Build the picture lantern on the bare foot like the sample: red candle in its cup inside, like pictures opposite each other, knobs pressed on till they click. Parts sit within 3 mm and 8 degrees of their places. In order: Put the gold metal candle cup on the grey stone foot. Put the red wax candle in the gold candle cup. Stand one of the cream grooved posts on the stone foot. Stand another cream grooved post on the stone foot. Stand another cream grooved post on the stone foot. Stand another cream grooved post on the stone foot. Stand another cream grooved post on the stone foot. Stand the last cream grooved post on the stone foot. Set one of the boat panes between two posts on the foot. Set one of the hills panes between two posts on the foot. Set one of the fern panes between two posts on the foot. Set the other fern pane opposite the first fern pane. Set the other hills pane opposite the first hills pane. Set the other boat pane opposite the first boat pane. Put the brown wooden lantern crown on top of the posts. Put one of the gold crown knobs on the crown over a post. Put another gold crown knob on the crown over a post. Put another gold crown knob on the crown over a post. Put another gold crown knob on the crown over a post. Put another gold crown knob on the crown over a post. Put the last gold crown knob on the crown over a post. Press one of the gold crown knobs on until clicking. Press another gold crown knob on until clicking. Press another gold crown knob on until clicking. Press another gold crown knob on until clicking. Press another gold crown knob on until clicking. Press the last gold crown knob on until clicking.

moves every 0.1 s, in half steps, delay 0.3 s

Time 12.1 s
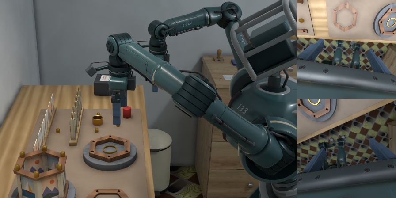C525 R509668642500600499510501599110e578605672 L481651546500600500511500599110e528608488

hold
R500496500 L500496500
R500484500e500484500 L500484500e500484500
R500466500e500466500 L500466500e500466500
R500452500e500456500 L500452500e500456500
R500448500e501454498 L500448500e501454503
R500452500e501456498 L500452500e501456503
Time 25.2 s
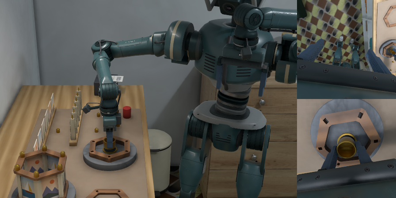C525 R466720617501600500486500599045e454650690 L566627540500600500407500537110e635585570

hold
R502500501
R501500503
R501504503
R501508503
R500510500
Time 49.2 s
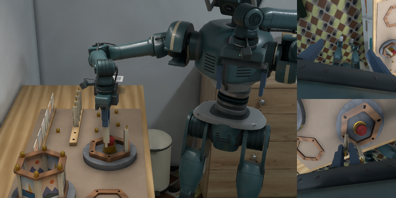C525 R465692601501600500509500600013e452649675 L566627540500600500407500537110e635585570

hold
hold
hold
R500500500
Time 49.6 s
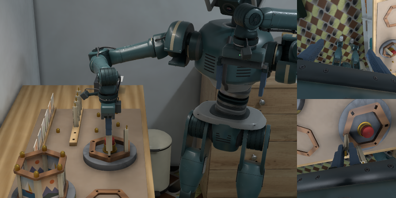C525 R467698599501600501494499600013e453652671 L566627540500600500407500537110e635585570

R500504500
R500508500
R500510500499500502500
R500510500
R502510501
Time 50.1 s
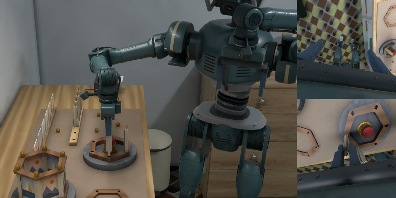C525 R467698599501600500494500600013e453652672 L566627540500600500407500537110e635585570

R500512500
R500514500
R500512500
R500510500
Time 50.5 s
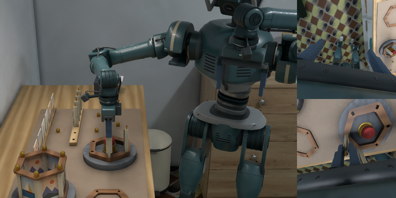C525 R467701599500600500494500600013e453653672 L566627540500600500407500537110e635585570

R500510500
hold
hold
R500500500
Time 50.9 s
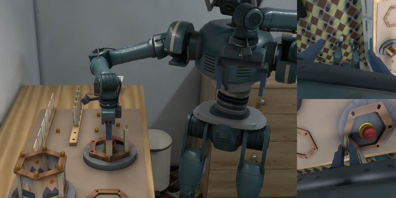C525 R467703599500600500494500600013e453654672 L566627540500600500407500537110e635585570

hold
R500500500500500500522
hold
hold
hold
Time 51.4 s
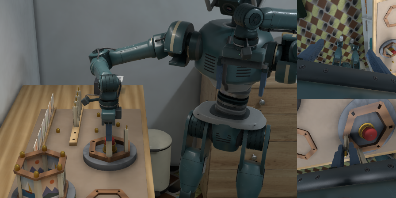C525 R467704599500600500494500600015e453654672 L566627540500600500407500537110e635585570

R500498500
R500486500
R500468500
R497444501
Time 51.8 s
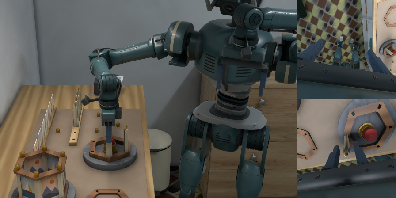C525 R467704599500600500494500600035e453654672 L566627540500600500407500537110e635585570

R490428505
R467430520
R442440536
R426456552
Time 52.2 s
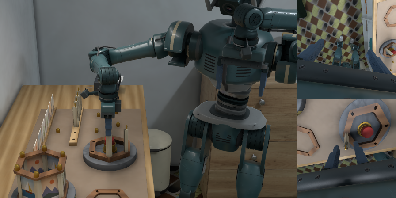C525 R467695599500600500494500600035e453652672 L566627540500600500407500537110e635585570

R420470560
R420482569
R424490574
R430494581
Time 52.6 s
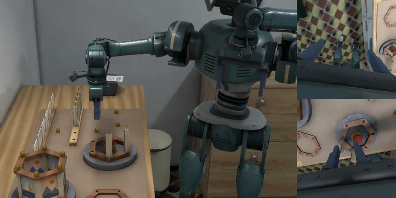C525 R454683607500600500494500600035e452645679 L566627540500600500407500537110e635585570

R435500585
R445506591501500498500
R453510594
R462516597
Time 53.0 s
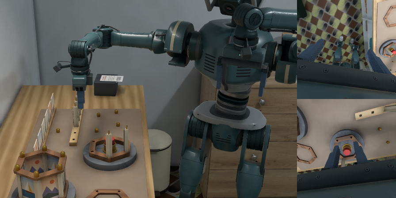C525 R438681623500600500494500600035e454636694 L566627540500600500407500537110e635585570

R470522600
R480530601e542456554
R488538598
R494552585
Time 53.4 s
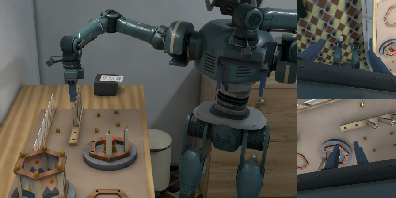C525 R428684644500600500494500600035e461623709 L566627540500600500407500537110e635585570

R497564571
R499576542
R500582517
R499568502
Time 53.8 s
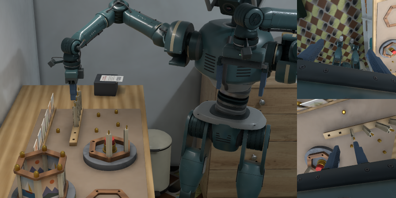C525 R426693663500600500494500600035e469614719 L566627540500600500407500537110e635585570

R500546500
R501520498
R501506498
R500500500
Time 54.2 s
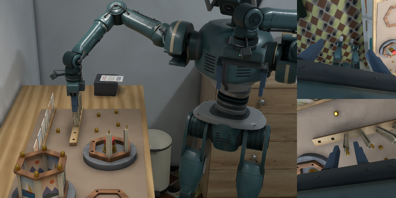C525 R426708668500600500494500600035e468616718 L566627540500600500407500537110e635585570

hold
R500500500500500500475
hold
hold
hold
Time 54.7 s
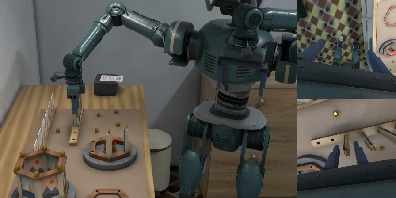C525 R426710667500600500494500600035e467616717 L566627540500600500407500537110e635585570

hold
hold
R500496500500500500496
R500482500500500500505
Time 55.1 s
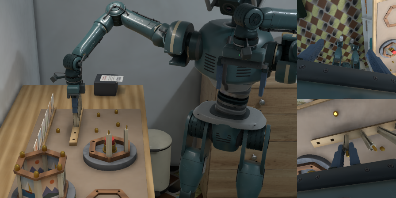C525 R426710667500600500494500600014e467616717 L566627540500600500407500537110e635585570

R503466499
R517450487500508500500
R537442473500520500500
R561442454500534500500e515484512
R584452439500546500500e507494505
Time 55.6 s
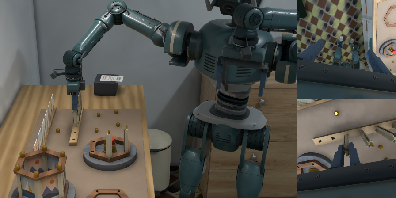C525 R426705667500600500495500600013e468615718 L566627540500600500407500537110e635585570

R596464431500552500500
R599472428501554498500
R600480426499556497500
R600488426498556499500
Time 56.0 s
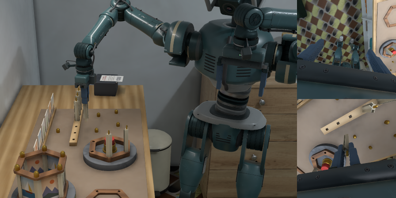C525 R441694656499600500522500598013e471612720 L566627540500600500407500537110e635585570

R600494426498556499500
R600502426501556498500
R590516435501552498500
R576530445498544499500
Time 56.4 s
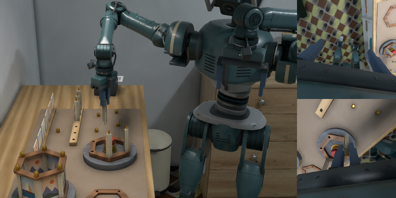C525 R462690641500600500558500581013e466615715 L566627540500600500407500537110e635585570

R549536465498528499500
R521534484
R503522497
hold
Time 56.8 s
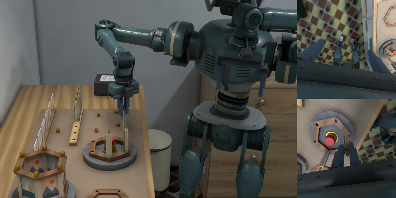C525 R480694628501600500582499558013e456631700 L566627540500600500407500537110e635585570

hold
hold
hold
R500502500500502500500
R500506500
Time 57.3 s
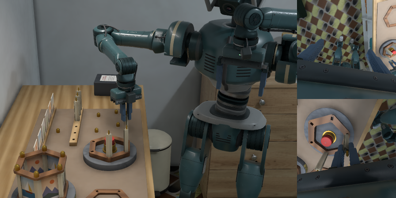C525 R482698627501600500583499556013e455636697 L566627540500600500407500537110e635585570

R502510501
R500510500
R500510500
R500508500
R500508500
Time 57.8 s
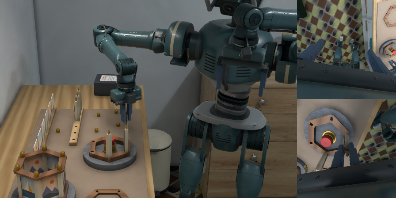C525 R482699627501600500584499555013e455636697 L566627540500600500407500537110e635585570

R500510500
R500510500
R500510500
R500510500
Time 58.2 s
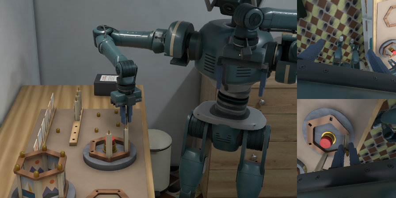C525 R482701627501600500584499555013e454636697 L566627540500600500407500537110e635585570

R500508500
R500504500
hold
hold
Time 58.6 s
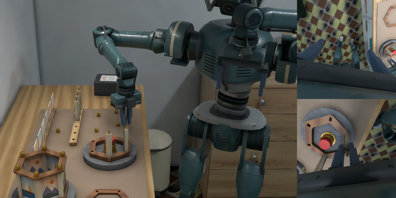C525 R482703627501600500584499555013e454637696 L566627540500600500407500537110e635585570

R500500500500500500522
hold
hold
hold
hold
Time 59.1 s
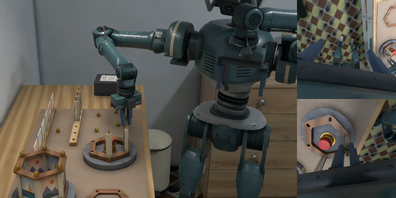C525 R482704627501600500584499555015e454637696 L566627540500600500407500537110e635585570

hold
R500492500
R500478500
R499458502
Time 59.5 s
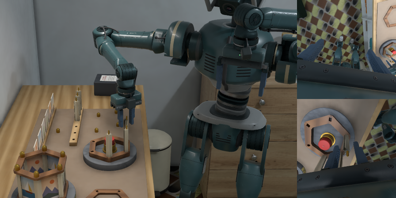C525 R482704627501600500584499555035e454637696 L566627540500600500407500537110e635585570

R499438504500502500500
R487430512502514501500
R467432531502534501500
R450444550500554500500e536428571
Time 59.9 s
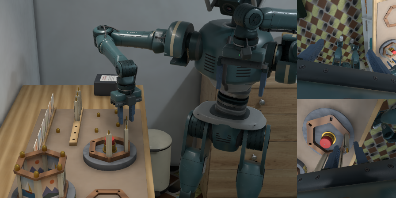C525 R482699627501600500584499555035e455636697 L566627540500600500407500537110e635585570

R439460563500568500500
R431474566500574500500
R428486569500576500500
R428492569500578500500
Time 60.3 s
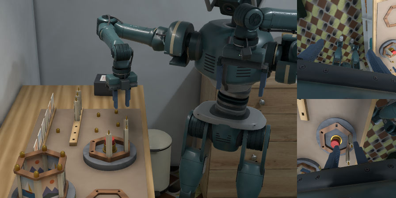C525 R475685633501600500594499535035e459625706 L566627540500600500407500537110e635585570

R428498569500578500500
R428502569500576500500
R428508569500578500500
R430514570502576501500e524486515
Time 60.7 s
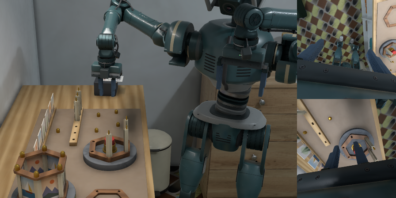C525 R460681647501600500598499478035e471611720 L566627540500600500407500537110e635585570

R428520569502576501500e516492510
R428526568500576500500e507496505
R430534568500576500500e500498500
R438546560502566501500e489506494
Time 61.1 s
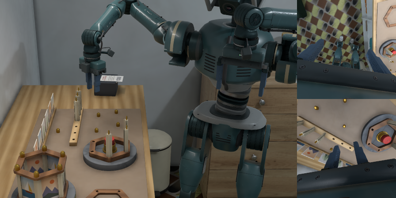C525 R444683662501600500570500429035e479606726 L566627540500600500407500537110e635585570

R448562549502554501500
R465574532502538501500
R484580515
R496572505499504502500
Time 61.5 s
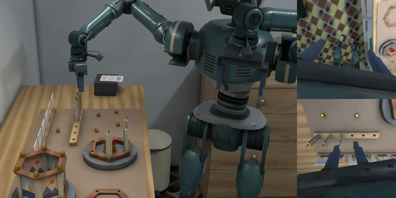C525 R430690677501600500523500403035e479606726 L566627540500600500407500537110e635585570

R500554500
R503532499
hold
hold
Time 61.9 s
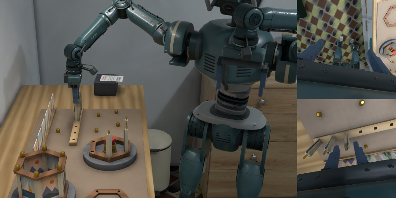C525 R425706681500600500506500400035e473610722 L566627540500600500407500537110e635585570

hold
hold
R500500500500500500475
hold
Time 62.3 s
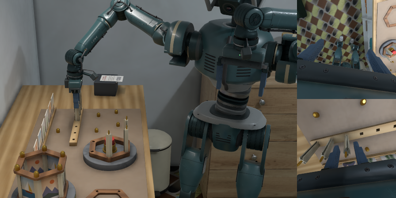C525 R425710681500600500506500400035e472611721 L566627540500600500407500537110e635585570

hold
hold
hold
hold
R498498499
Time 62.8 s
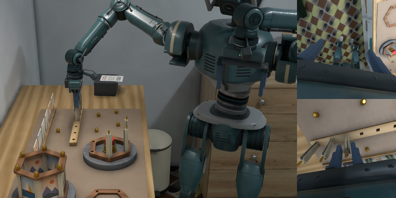C525 R425710681500600500506500400018e472611721 L566627540500600500407500537110e635585570

R498484499500500500496
R501468498500498500505
R504454489500490500500e513492511
R510450472500476500500e510496508
R519452443500454500500
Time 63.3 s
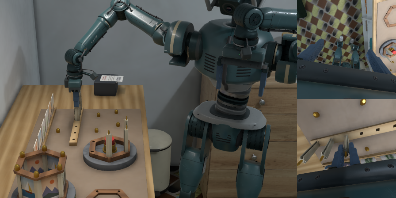C525 R425709681500600500506500400014e472611721 L566627540500600500407500537110e635585570

R528458419500434500500
R532466405500424500500
R533472404500422500500
R531478403500420500500
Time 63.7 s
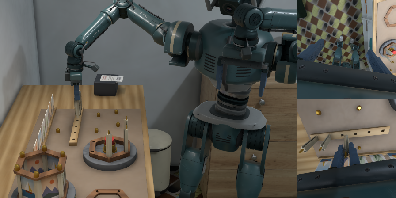C525 R427699675500600500524500403013e474609723 L566627540500600500407500537110e635585570

R532482401500418500500e457548461
R535488400500420500500
R535490400498420499500
R534492402501418498500
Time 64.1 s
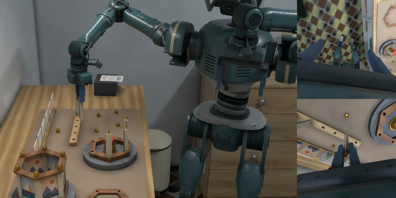C525 R434692654500600500573500432013e468614717 L566627540500600500407500537110e635585570

R532496401500418500500
R532502401500420500500
R534508402498422499500
R530520413498430499500
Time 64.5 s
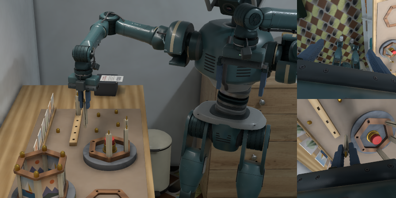C525 R442690633501600501599500486013e458627705 L566627540500600500407500537110e635585570

R524528430500442500500
R513534458500466500500
R506532483499486502500
R501520498
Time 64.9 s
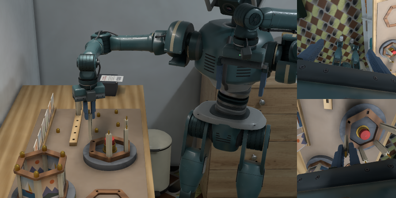C525 R449692613501600500591499541013e453642687 L566627540500600500407500537110e635585570

hold
hold
hold
R500500500
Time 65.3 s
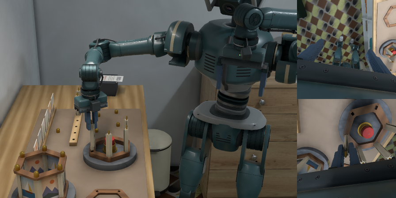C525 R451698607500600501583500556013e452647682 L566627540500600500407500537110e635585570

R500504500
R500508500
R500510500
R500512500
R500512500
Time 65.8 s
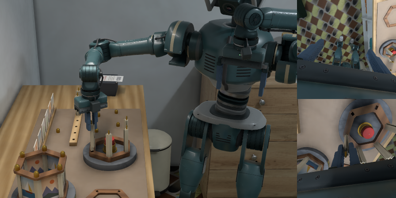C525 R451699607500600500583500555013e452647682 L566627540500600500407500537110e635585570

R500512500
R500512500
R500512500
R500510500
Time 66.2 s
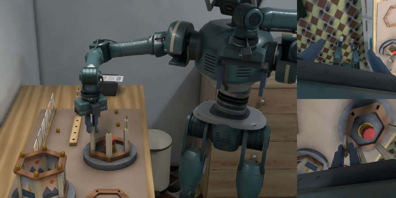C525 R451701607500600500583500555013e453647682 L566627540500600500407500537110e635585570

R500508500
hold
hold
hold
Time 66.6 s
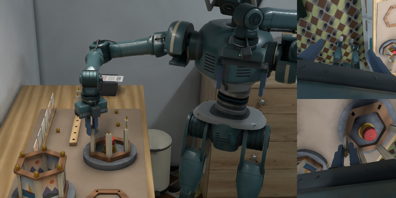C525 R451704607500600500583500555013e453648682 L566627540500600500407500537110e635585570

R500500500500500500522
hold
hold
hold
hold
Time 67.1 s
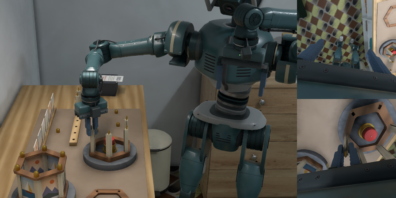C525 R451704607500600500583500555019e453648682 L566627540500600500407500537110e635585570

hold
R500490500
R500476500e498488499
R499456502
R497434508500498500500
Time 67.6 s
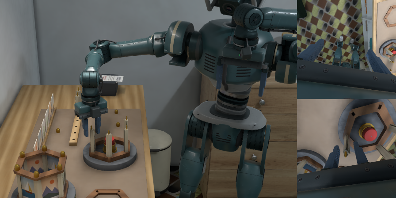C525 R451704607500600500583500555035e453648682 L566627540500600500407500537110e635585570

R493426525501492498500
R485432552500482500500
R478448577500474500500
R474466588500470500500
